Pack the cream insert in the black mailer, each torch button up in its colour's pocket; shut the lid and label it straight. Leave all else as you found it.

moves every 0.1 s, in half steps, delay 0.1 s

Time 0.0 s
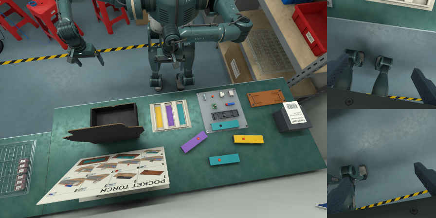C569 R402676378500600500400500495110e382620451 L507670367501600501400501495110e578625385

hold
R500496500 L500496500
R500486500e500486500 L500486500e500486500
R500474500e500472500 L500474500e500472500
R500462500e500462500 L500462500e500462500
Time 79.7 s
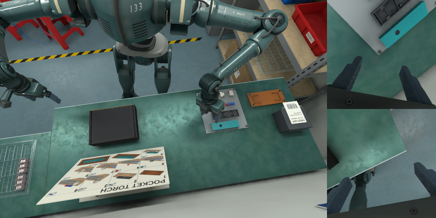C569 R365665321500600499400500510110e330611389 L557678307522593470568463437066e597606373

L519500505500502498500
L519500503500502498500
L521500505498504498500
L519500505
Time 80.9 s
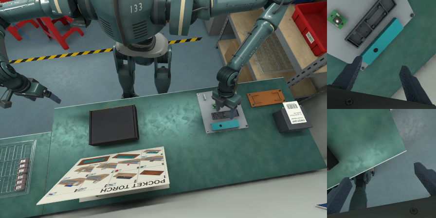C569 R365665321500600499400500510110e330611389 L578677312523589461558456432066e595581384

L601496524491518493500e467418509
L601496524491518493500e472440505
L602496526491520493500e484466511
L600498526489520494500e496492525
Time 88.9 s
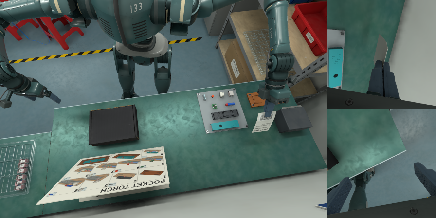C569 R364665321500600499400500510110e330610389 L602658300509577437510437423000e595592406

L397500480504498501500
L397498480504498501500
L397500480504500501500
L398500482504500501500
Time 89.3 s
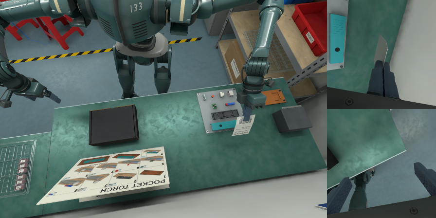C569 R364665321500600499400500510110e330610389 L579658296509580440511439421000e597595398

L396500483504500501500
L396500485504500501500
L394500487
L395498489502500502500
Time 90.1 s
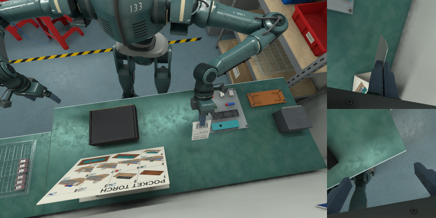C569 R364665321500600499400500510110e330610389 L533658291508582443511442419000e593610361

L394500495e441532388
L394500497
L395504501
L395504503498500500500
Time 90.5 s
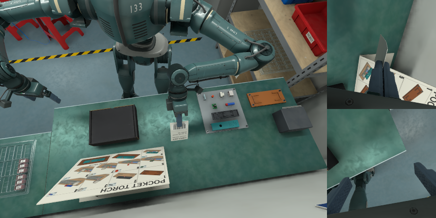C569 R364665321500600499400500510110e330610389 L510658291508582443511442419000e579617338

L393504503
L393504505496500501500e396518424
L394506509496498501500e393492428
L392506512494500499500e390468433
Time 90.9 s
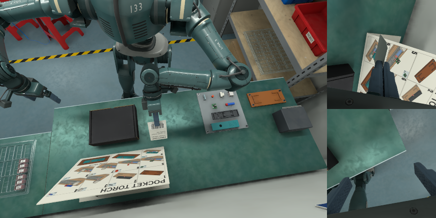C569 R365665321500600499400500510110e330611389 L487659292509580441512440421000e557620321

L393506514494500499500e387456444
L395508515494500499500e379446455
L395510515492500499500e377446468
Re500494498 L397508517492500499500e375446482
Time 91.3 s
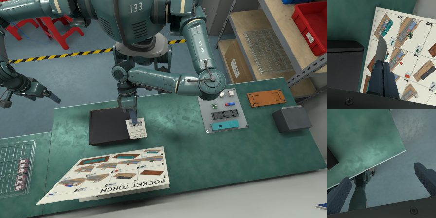C569 R364665321500600499400500510110e330610389 L464661295511576436511435425000e531609311

Re500498500 L395508517492500501500e373448495
L401510516494500499500e385476505
L407508515494500499500e401502512
L425508514494500501500e423510513
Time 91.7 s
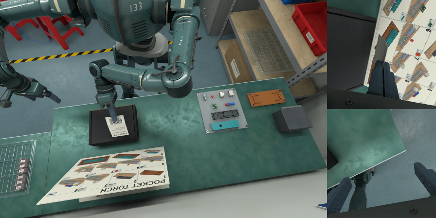C569 R364665321500600499401500510110e330610389 L443662298512572432511431429000e505604311

L445504511
L470500505498502500500
hold
hold
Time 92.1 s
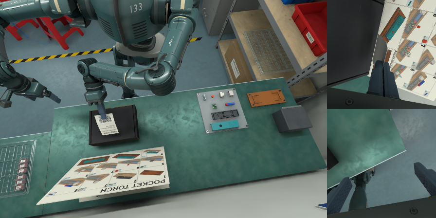C569 R365665321500600499400500510110e330610389 L435663299511571430511429430000e498604313

hold
L499524504
L499548508
L498554514
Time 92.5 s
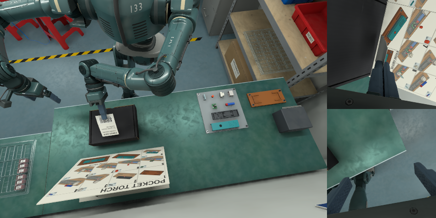C569 R364665321500600499400500510110e330610389 L435668300511571430511429430000e497607313

L497550521
L496548525
L494548525
L495544521
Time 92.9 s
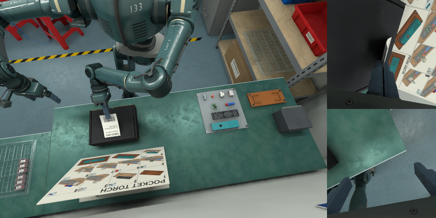C569 R364665321500600499400500510110e330610389 L435679305511571430511429430000e493614315

L496538515
L500532510
L501524506500500500515
L500516502
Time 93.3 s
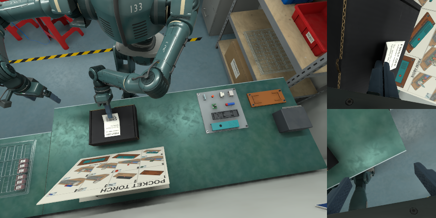C569 R364665321500600499400500510110e330610389 L434686307511571430511429430000e491618317

hold
hold
L500498502
L498490512
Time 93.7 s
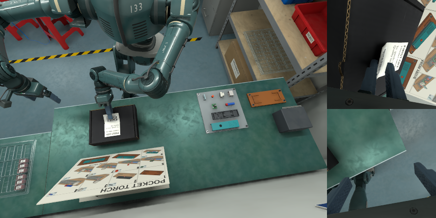C569 R364665321500600499400500510110e330610389 L434687308511571430511429430015e491619317

L496480523
L495478529
L496480527
L499488516
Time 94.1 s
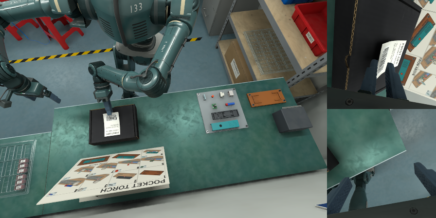C569 R364665321500600499400500510110e330610389 L433682313511571430511429430015e489617317

hold
hold
L501512484500500500485
L503524471500502500500
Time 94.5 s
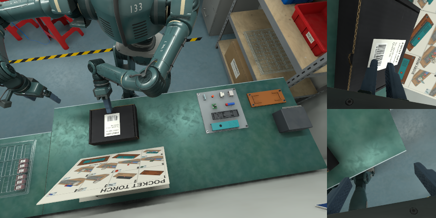C569 R364665321500600499400500510110e330610389 L433683313511571430511429430014e489617317

L503526471
L503522481500502500500
L502522489
L501520496
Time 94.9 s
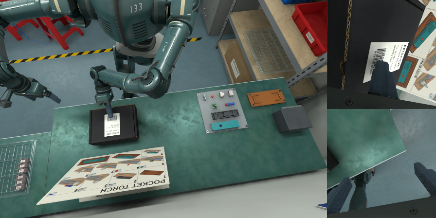C569 R364665321500600499400500510110e330610389 L434688308510571430510429430000e491619317

L500512498
hold
hold
L501494494
L502482486
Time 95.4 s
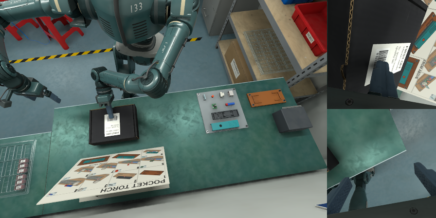C569 R365665322500600499400500510110e330610389 L434688308510570430510429430000e491619317

L505482469
L506492461
L504502465
L504506473
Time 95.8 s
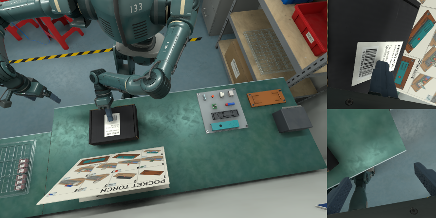C569 R365665321500600499400500510110e330610389 L435686301510571430510429430000e494617315

L502512486
L501516494
L500512498
L500504498
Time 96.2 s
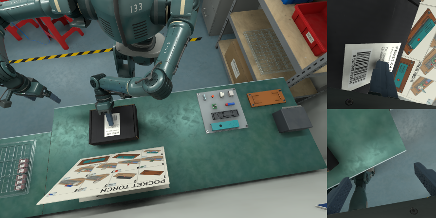C569 R365665321500600499400500510110e330610389 L435688298510571430510429430000e495618315

L502492486
L503482471
L507486458
L507496458
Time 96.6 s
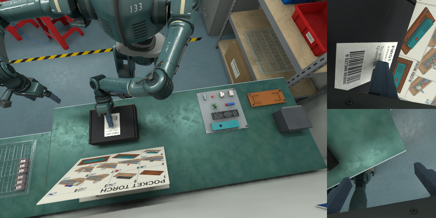C569 R364665321500600499400500510110e330610389 L436686294510571430510429430000e497616314

L503510471
L502520486
L499516496
L500506500
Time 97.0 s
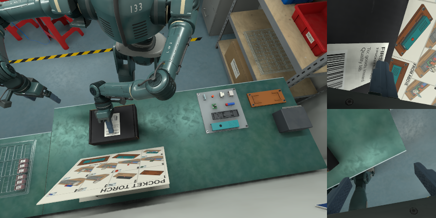C569 R364665321500600499400500510110e330610389 L437688289510571430510429430000e498616314

hold
hold
L499476506
L502446512500500500540
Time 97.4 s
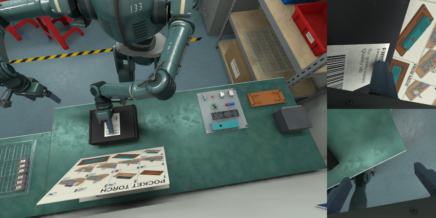C569 R364665321500600499400500510110e330610389 L437686290510571430510429430000e498615314

L517424519500500500540
L535418527500500500540
L552422532500500500540
L565432538500500500540
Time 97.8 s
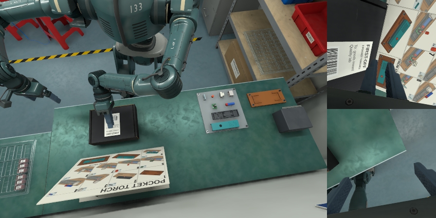C569 R365665321500600499400500510110e330610389 L443670295509571430510429430024e505605311

L574440543500500500540e558446493
L580446544500498500540e551438500
L585462547500498498540e547434504
L587480548500500498540e548446506
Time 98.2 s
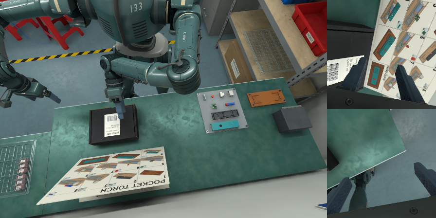C569 R365665321500600499400500510110e330610389 L460659304509571430510429430060e517593311

L587494548500500500540e546464507
L582504545502498500540e532464511
L567510538e524474508
L549508528e517492505
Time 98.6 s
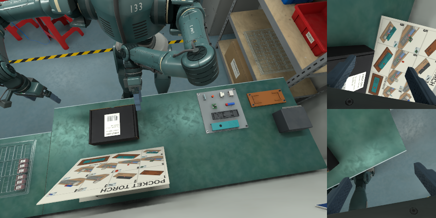C569 R365665321500600499400500510110e330610389 L477658314509571430510429430096e525585312

L527506516
hold
L502502500
hold
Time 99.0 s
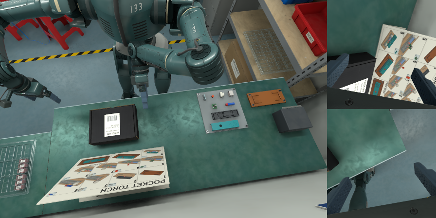C569 R364665321500600499400500510110e330610389 L481659316510571430510430430109e527585312

hold
hold
hold
hold
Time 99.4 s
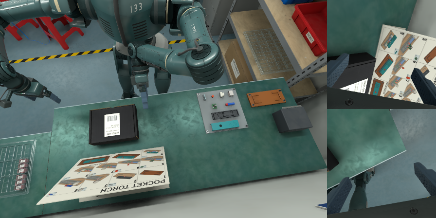C569 R364665321500600499400500510110e330610389 L481659316510571430510430430109e527585312

hold
hold
hold
hold
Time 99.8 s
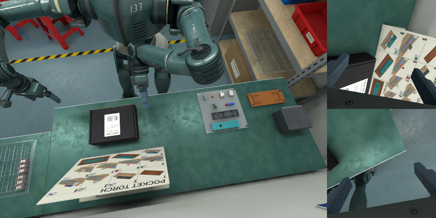C569 R364665321500600499400500510110e330610389 L481659316510571430510430430109e527585312

done
